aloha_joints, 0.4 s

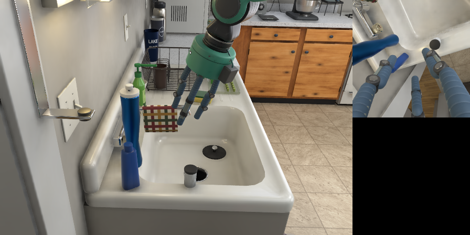R joints -62 13 15 101 1 31 -134, 380 672 232, 15 31 -94, 29 -92 -26, 60. Torso joints 163. Camera -322 686 603, 88 1 -48, 2 -100 2
[-1.086, 0.227, 0.257, 1.763, 0.023, 0.541, -2.343, 0.47, 0.163]

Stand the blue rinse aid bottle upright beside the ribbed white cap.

[-1.157, 0.389, 0.251, 1.602, 0.021, 0.565, -2.277, 0.39, 0.163]
